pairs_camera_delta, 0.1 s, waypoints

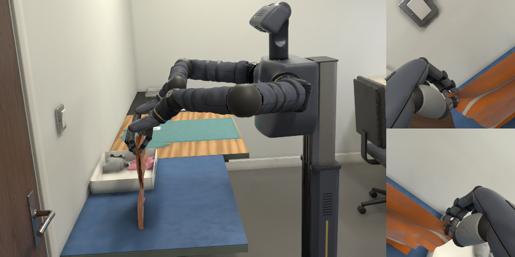R -192 15 1782, -15 96 24, -99 -13 -12, 0, tips 15 43 122, 22 56 125, 4 55 124, -12 52 122, -28 54 109. L -186 71 1571, -15 95 27, 99 16 0, 0, tips 16 -41 123, 21 -55 125, 5 -54 125, -13 -51 121, -27 -53 109. Base. Camera 748, -6 -96 -26

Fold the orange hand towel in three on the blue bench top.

R: position x=-45 y=-16 z=-4 rotation rx=+0.1 ry=+0.1 rz=-0.3 thumb thumb_x=+1 thumb_y=+10 thumb_z=-4 index index_x=-1 index_y=-8 index_z=-3 middle middle_x=+0 middle_y=-1 middle_z=+0 ring ring_x=+0 ring_y=-1 ring_z=+0 little little_x=+0 little_y=+0 little_z=+0 | L: position x=-45 y=-16 z=-3 rotation rx=-0.1 ry=+0.1 rz=-0.3 thumb thumb_x=+1 thumb_y=-12 thumb_z=-5 index index_x=-1 index_y=+9 index_z=-3 middle middle_x=-1 middle_y=+2 middle_z=-1 ring ring_x=+0 ring_y=+1 ring_z=+0 little little_x=+0 little_y=-1 little_z=+0 | base forward=+0 left=+0 turn_left=+0.0
